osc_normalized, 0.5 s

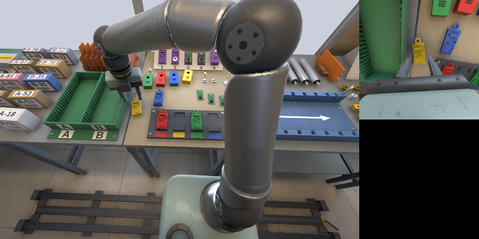R 382 357 69, 0 0 -100, 26 -97 0, 47. Camera 2 153 513, 54 3 -84, 5 -100 0

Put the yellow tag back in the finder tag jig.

[0.001, -0.002, -0.312, 0.000, 0.000, 0.000, 0.14]
